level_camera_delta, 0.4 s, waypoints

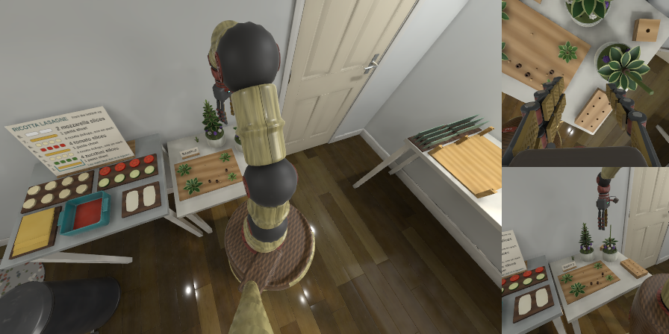R -116 610 670, 0 100 1, 60 -1 80, 60. Base. Camera 959, 0 86 51, 100 0 0

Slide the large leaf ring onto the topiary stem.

R415581411499502501538 B500500500
